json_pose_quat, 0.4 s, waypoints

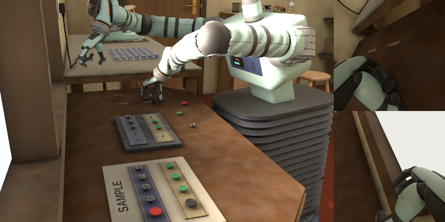R 679 -136 164, 0 0 -100, 91 42 0, 34, tips 12 8 93, 13 71 94, 6 36 62. L 474 -117 11, 0 0 -100, -61 79 0, 18, tips 14 -18 90, 14 -61 92, 6 -36 62. Base. Camera 926 990 406, -40 -85 -34, -91 42 0
{"right": {"position": [0.679, -0.136, 0.164], "rotation": [0.001, 0.541, 0.841, 0.002], "gripper": 0.034, "thumb": [0.012, 0.008, 0.093], "index": [0.013, 0.071, 0.094], "middle": [0.006, 0.036, 0.062]}, "left": {"position": [0.474, -0.117, 0.011], "rotation": [0.000, 0.321, -0.947, -0.001], "gripper": 0.018, "thumb": [0.014, -0.018, 0.090], "index": [0.014, -0.061, 0.092], "middle": [0.006, -0.036, 0.062]}, "base": [0.000, 0.000, 0.000]}

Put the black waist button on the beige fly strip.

{"right": {"rotation": [0.001, 0.541, 0.841, 0.001], "thumb": [0.012, 0.007, 0.093], "index": [0.012, 0.072, 0.094], "middle": [0.006, 0.036, 0.063]}, "left": {"gripper": 0.009, "thumb": [0.015, -0.023, 0.090], "index": [0.014, -0.053, 0.092]}}
